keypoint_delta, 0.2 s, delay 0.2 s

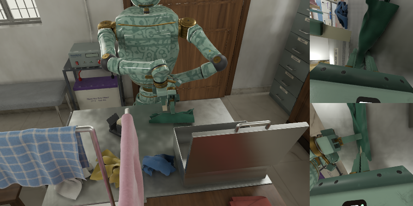R 24 643 880, 9 99 13, 3 13 -99, 2. L 75 737 901, 3 46 -89, -1 89 46, 25. Base. Camera 769, -2 59 81, 100 3 0

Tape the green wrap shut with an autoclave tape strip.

R505503509500501496500500505 L500500500500494498500505503
